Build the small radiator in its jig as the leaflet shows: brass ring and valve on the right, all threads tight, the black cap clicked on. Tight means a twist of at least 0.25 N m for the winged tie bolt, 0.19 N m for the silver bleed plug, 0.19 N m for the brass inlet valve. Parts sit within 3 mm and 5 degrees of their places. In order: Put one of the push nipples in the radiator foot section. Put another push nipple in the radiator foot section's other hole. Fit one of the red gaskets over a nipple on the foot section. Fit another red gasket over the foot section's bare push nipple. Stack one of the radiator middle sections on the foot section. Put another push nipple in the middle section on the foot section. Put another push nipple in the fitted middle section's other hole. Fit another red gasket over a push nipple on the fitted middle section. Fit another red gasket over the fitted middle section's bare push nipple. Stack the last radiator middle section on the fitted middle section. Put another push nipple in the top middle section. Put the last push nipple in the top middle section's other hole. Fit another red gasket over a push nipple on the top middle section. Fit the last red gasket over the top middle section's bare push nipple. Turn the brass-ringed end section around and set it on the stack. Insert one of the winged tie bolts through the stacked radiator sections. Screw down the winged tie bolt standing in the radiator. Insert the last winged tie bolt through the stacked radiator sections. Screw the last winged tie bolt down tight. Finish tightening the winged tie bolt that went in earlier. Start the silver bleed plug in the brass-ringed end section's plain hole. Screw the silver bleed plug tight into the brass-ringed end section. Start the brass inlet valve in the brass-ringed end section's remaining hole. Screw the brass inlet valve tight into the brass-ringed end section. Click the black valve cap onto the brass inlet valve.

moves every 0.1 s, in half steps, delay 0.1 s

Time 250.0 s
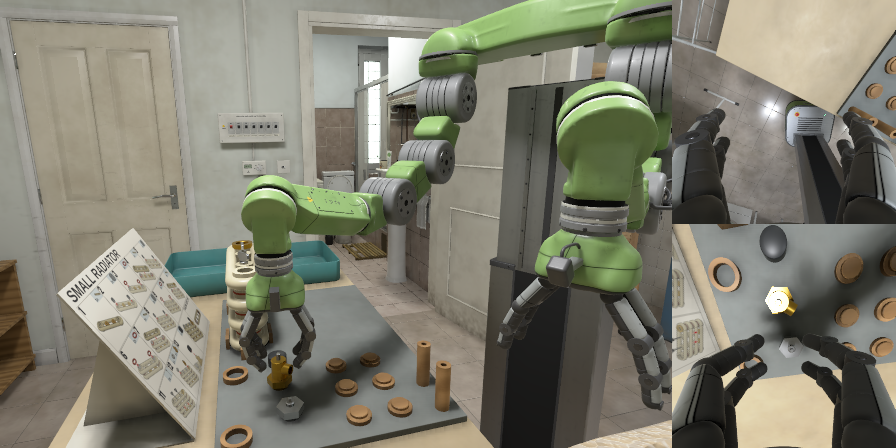C512 R475592394501600501599499515042t519471647i518529646m482529647r482471647e526535451 L565565348500600500437500577126t518574647i518426647m482426647r482574647e614529402

hold
R500498503
hold
hold
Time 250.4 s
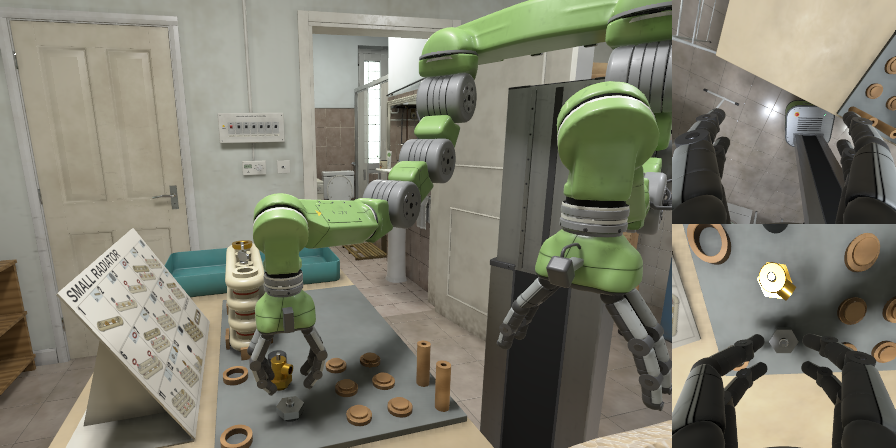C512 R477597391500600500597500523042t519471647i518529646m482529647r482471647e528536450 L565565348500600500437500577126t518574647i518426647m482426647r482574647e614529402

Re497472495
R498498501
R497498502
hold
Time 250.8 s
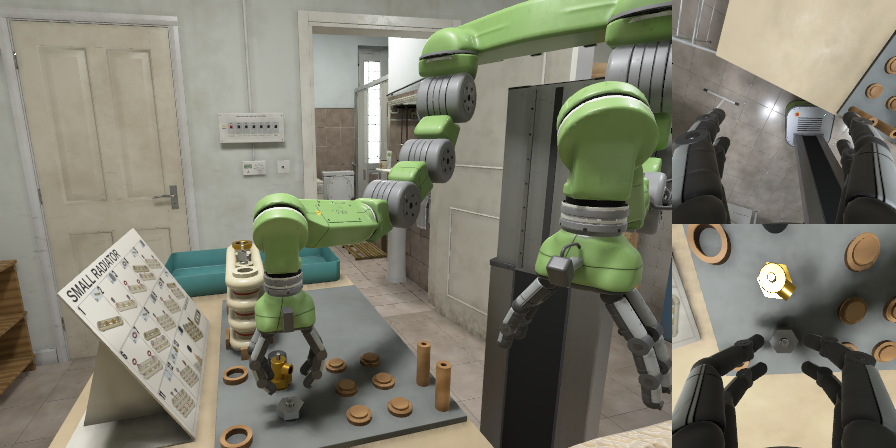C512 R477597391500600500597500522042t519471647i518529646m482529647r482471647e528536450 L565565348500600500437500577126t518574647i518426647m482426647r482574647e614529402

hold
hold
R503526500500502500500e499514496
R504552499501504502500
R506556501
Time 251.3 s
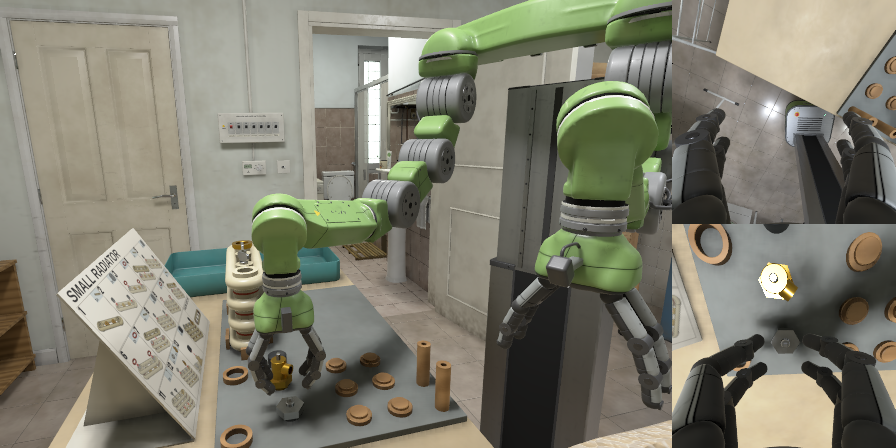C512 R477598391500600500598500522042t519471647i518529646m482529647r482471647e527537450 L565565348500600500437500577126t518574647i518426647m482426647r482574647e614530402

R502538499t500504500i500498500m500497500r500503500
R502526503t500506500i500492500m500492500r500508500
R501508502t500506500i500490500m500495500r500505500
Rt500506500i500495500m500495500r500505500
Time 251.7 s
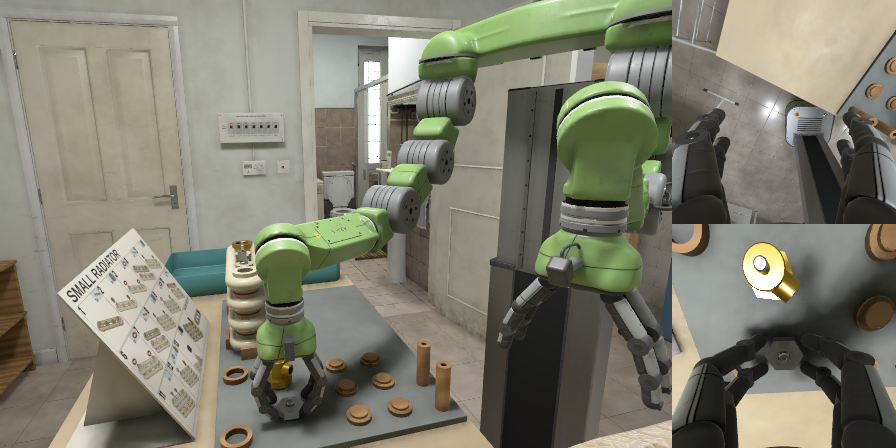C512 R477608390500600501598500521036t519474647i518526646m482526647r482474647e528539449 L565565348500600500437500577126t518574647i518426647m482426647r482574647e614530402

R501498502500500500500t500503500m500498500r500502500
Rt500507498i500492498m500490498r500510498
Rt500513495i500481493m500480493r500520493
Rt500517493i500476490m500474489r500525489
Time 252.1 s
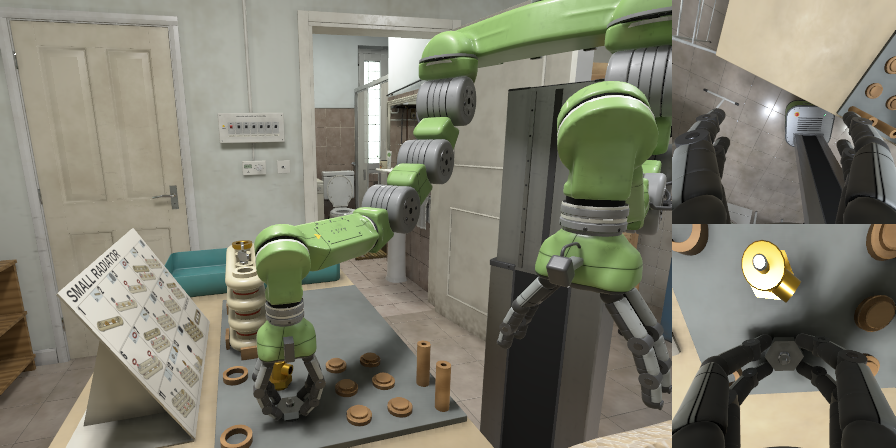C512 R477608390500600500598500521024t519480647i518520646m482521647r482479646e527538449 L565565348500600500437500577126t518574647i518426647m482426647r482574647e614530402

Rt500508497i500488496m500486495r500514495
Rt500504499i500493498m500491497r500509497
R502492503i500494498m500492498r500508498
R502470506500494500500
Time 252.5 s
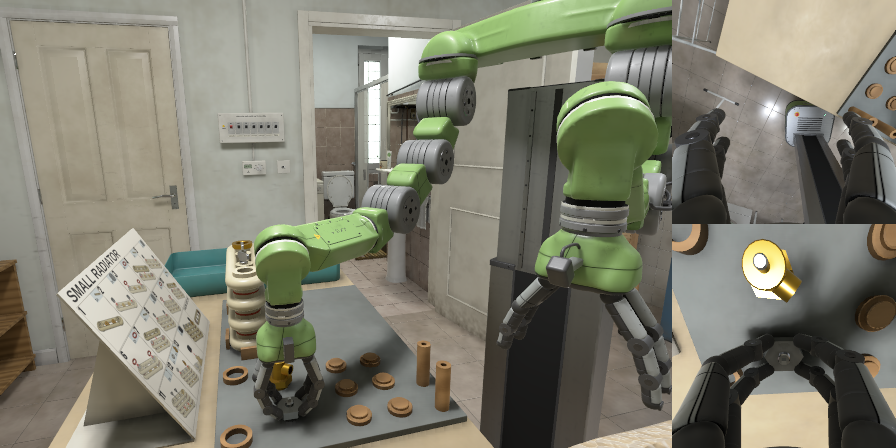C512 R477608390500600500598500521020t519482646i518518646m482519646r482480646e527539449 L565565348500600500437500577126t518574647i518426647m482426647r482574647e614530402

R499444508500482500500t499504498r500509497
R491414521500460500500
R484398539500438500500
R475392555500420500500t500507498i500490497m500488496r500512496
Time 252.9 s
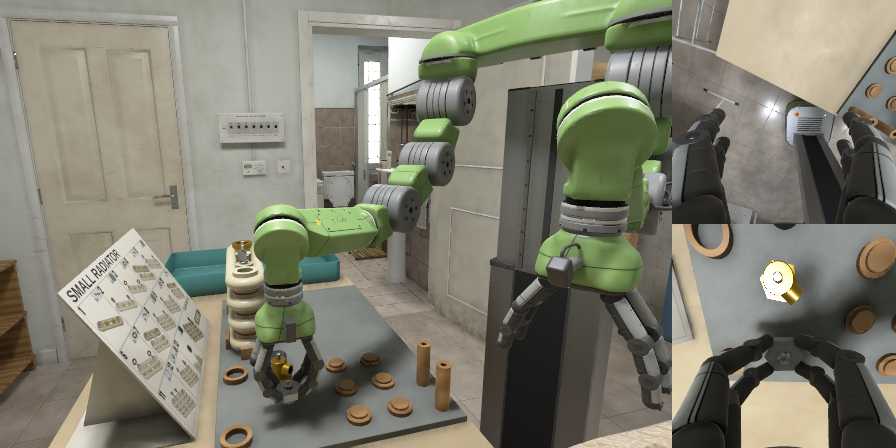C512 R476598392500600500594500534021t518481646i518518646m482520646r482480646e528538450 L565565348500600500437500577126t518574647i518426647m482426647r482574647e614530402

R469398567502410499500t500509497i500487495m500485494r500515494
R465408574502404499500i500486495m500484494r500516494
R463418578502400499500i500487495m500485494
R462426584502400499500i500488496m500486495r500514495
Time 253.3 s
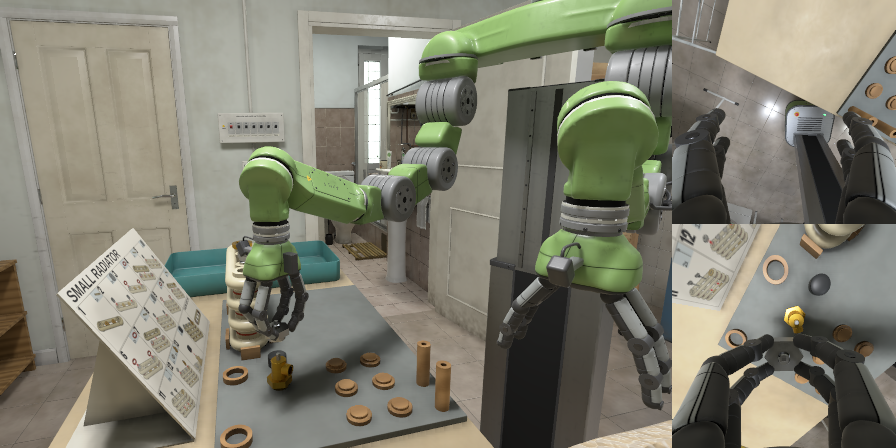C512 R470578404499600499557501582020t519482646i518518646m482519646r482480646e526533457 L565565348500600500437500577126t518574647i518426647m482426647r482574647e614530402

R461430587502400499500t500508497
R458438592502400499500
R455444596502400499500
R453456603503402500500i500489496m500487495
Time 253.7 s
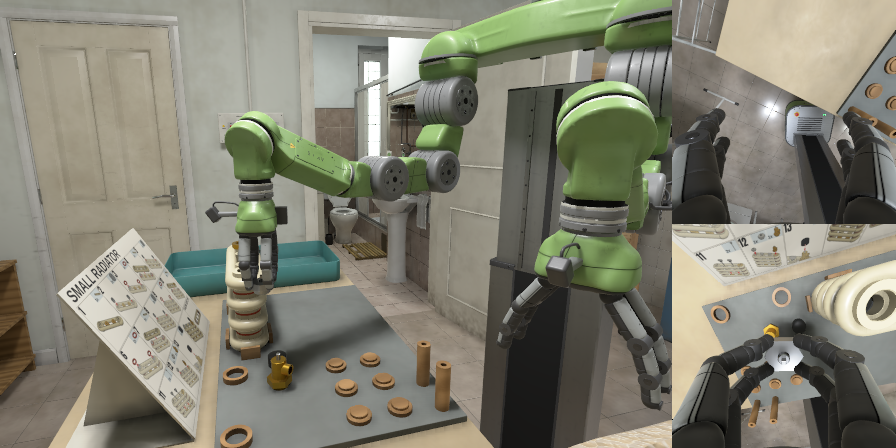C512 R460562424500600499481501598020t519482646i518518646m482519646r482480646e522520467 L565565348500600500437500577126t518574647i518426647m482426647r482574647e614530402

R451470604503410500500
R459494591502430499500
R470510568500450500500t499507498i500488496
R484512539500474500500
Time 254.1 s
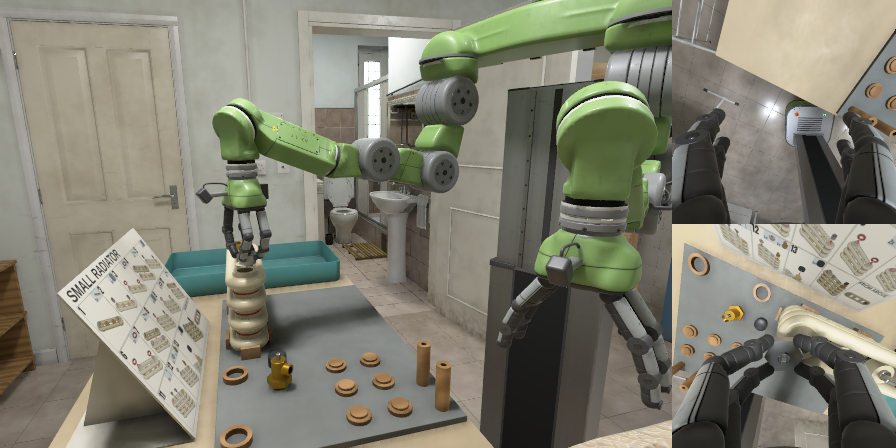C512 R452558442500600499433500575020t519482646i518518646m482519646r482480646e520514474 L565565349500600500437500577126t518574647i518426647m482426647r482574647e614530402

R495502513501490502500
hold
Re499482498
Ri500489497r500513496e500484500
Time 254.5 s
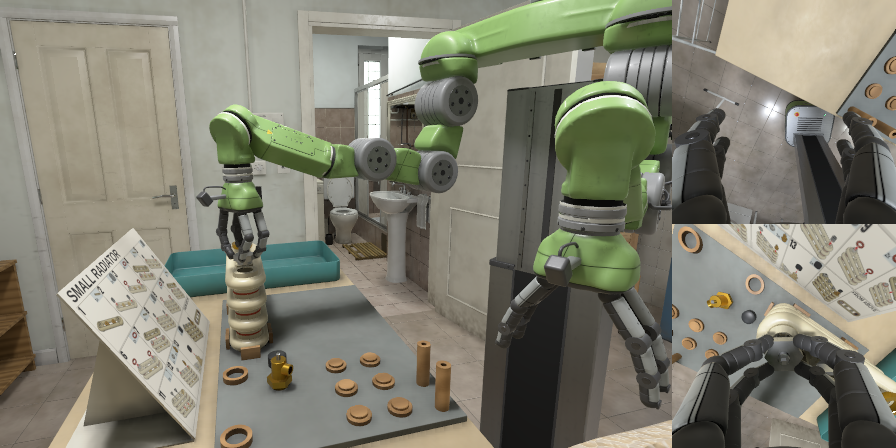C512 R449560447500600500425500566020t518482646i518518646m482519646r482480646e519514476 L565565349500600500437500577126t518574647i518426647m482426647r482574647e614530402

hold
Ri500490497m500488496
Rt500506497m500489496r500512496
Rt500506498i500491497
